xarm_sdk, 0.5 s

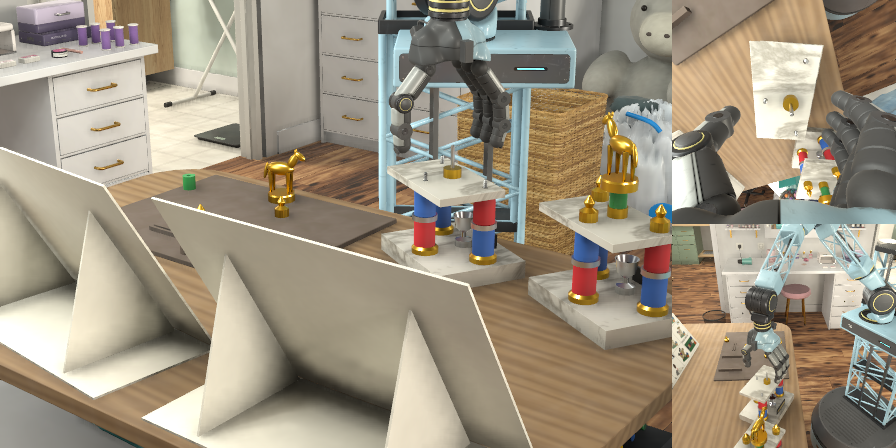R 705 -11 212, 0 -1 -100, -47 88 -1, 120, tips 0 -73 176, 30 70 178, 0 71 178, -30 70 178. Camera 2351 1 659, -94 -10 -34, -10 99 -2
arm.set_servo_cartesian([705.2, -11.4, 212.2, -179.7, -0.1, -151.7])
arm.set_gripper_position(669)
arm.move_thumb(0.0, -72.7, 175.7)
arm.move_index(30.3, 70.3, 178.1)
arm.move_middle(0.0, 70.5, 178.2)
arm.move_ring(-30.3, 70.5, 178.2)

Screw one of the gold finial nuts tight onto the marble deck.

arm.set_servo_cartesian([705.2, -11.5, 212.3, -179.6, -0.1, -151.7])
arm.set_gripper_position(850)
arm.move_thumb(0.0, -92.4, 176.0)
arm.move_index(30.3, 122.7, 158.1)
arm.move_middle(0.0, 90.6, 178.0)
arm.move_ring(-30.3, 118.6, 162.1)
